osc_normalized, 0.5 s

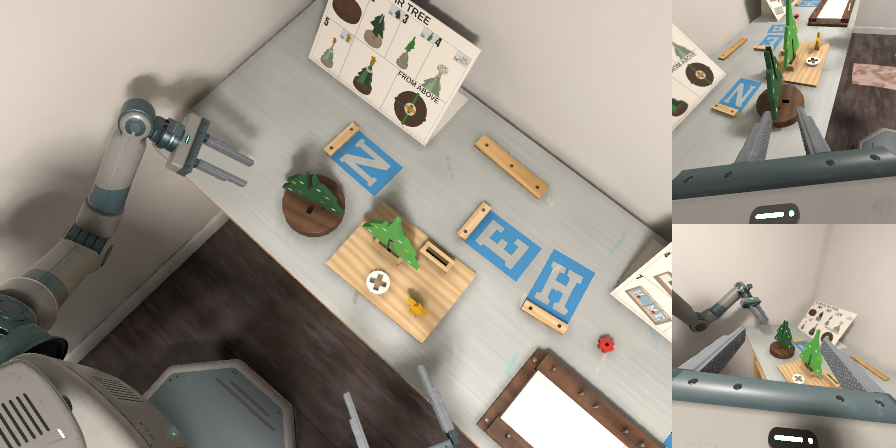R 425 -299 338, 50 86 -11, 86 -51 -3, 128. L 609 243 173, 34 -74 -57, -91 -42 0, 42. Base. Camera 318 -283 1392, 25 22 -94, 64 -77 -1

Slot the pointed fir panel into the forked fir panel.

[0.002, -0.009, -0.003, 0.000, 0.000, 0.000, -1.00, 0.001, -0.008, 0.001, 0.003, -0.001, 0.002, 0.34, -0.043, -0.497, 0.314]
